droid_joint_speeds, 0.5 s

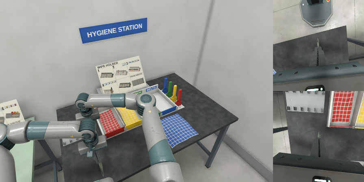R joints 101 16 -93 86 -79 91 69, 637 -21 184, 0 0 -100, 1 -100 0, 2. L joints 108 14 -94 120 -75 81 -76, 430 -22 184, 0 -1 -100, 0 100 -1, 3. Torso joints 665. Base. Camera -76 -83 982, 76 -26 -60, -35 -94 -4

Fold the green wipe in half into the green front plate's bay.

[0.02, 0.00, -0.02, 0.01, 0.02, -0.01, 0.00, 0.97, 0.00, 0.00, 0.00, 0.00, 0.00, 0.00, 0.00, 0.97, 0.001, 0.000, 0.000, 0.000]
